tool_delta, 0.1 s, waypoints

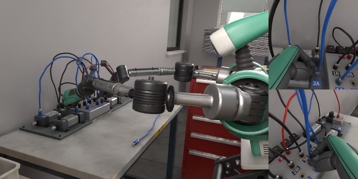R -173 314 1213, -62 78 2, 5 2 100, 0, tips 15 39 125, 16 54 126, 6 45 63, -10 43 56, -22 41 51. L -259 318 1065, 0 77 64, 100 4 -5, 0, tips 8 -48 122, 18 -46 124, 7 -44 69, -10 -41 62, -21 -40 56. Base. Camera 413, 1 21 98, 100 -5 0

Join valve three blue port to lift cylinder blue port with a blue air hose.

R500500497500500500500t503527487i505471486m500500501r500500500l500500501 L505503501500501500501t508501500i500502499m500500501r500500500l500500501 B500500500
